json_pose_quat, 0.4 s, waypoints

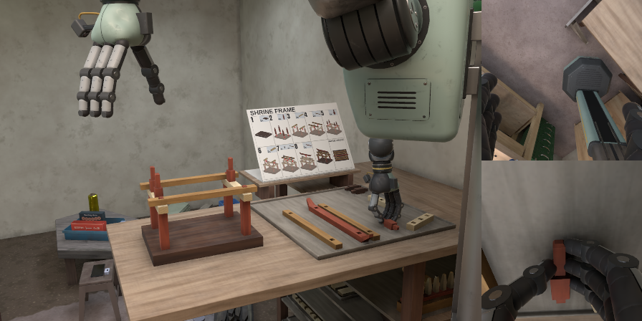R 161 -512 29, -11 9 -99, -62 -78 0, 6, tips 0 -15 145, 23 11 147, 0 9 147, -23 13 147. L 429 315 486, 0 0 -100, 0 -100 0, 126, tips 0 76 145, 23 -74 147, 0 -74 147, -23 -74 147. Base. Camera -62 863 559, 46 -86 -24, -89 -46 -3
{"right": {"position": [0.161, -0.512, 0.029], "rotation": [0.025, -0.941, 0.329, 0.070], "gripper": 0.006, "thumb": [0.000, -0.015, 0.145], "index": [0.023, 0.011, 0.147], "middle": [0.000, 0.009, 0.147], "ring": [-0.023, 0.013, 0.147]}, "left": {"position": [0.429, 0.315, 0.486], "rotation": [0.000, -1.000, 0.000, 0.001], "gripper": 0.126, "thumb": [0.000, 0.076, 0.145], "index": [0.023, -0.074, 0.147], "middle": [0.000, -0.074, 0.147], "ring": [-0.023, -0.074, 0.147]}, "base": [0.000, 0.000, 0.000]}

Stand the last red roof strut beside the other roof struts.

{"right": {"position": [0.191, -0.491, 0.113], "rotation": [0.075, -0.843, 0.530, 0.056], "gripper": 0.000, "thumb": [0.000, 0.008, 0.133], "index": [0.023, -0.002, 0.142], "middle": [0.000, -0.003, 0.142], "ring": [-0.023, -0.001, 0.142]}}
